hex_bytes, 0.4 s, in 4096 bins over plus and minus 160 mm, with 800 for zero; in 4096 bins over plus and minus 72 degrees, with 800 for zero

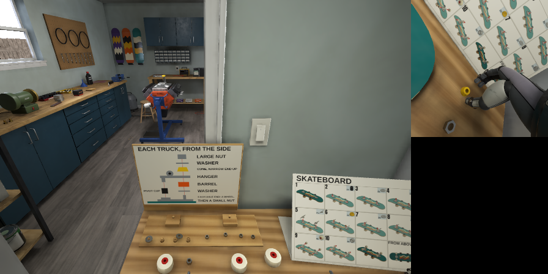R 601 622 284, 0 100 0, -1 0 100, 36, tips 13 15 105, 20 63 106, 5 63 106, -8 34 55. Base. Head 0 25. Camera 674, 0 43 90, 100 0 0

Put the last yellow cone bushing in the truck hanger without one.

7FA8418E18008008008E6800800800800800800800800800800800800800800800800800
